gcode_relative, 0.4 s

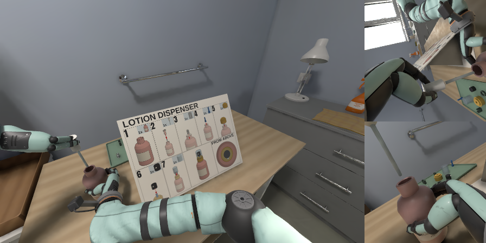R 461 347 63, 18 91 -36, 98 -19 1, 60, tips 13 4 104, 18 76 105, 3 76 105. L 459 350 240, 79 -1 -61, -1 100 -2, 8, tips 14 -25 104, 13 -52 105, 5 -38 53. Base. Camera 234 15 464, 83 12 -54, 13 -99 -3

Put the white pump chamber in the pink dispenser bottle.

T1 G91 G1 X0.0 Y0.0 Z0.0 A0.0 B0.0 C0.0 S44.8
T2 G91 G1 X-0.2 Y-0.7 Z-40.6 A0.0 B0.0 C0.0 S0.0
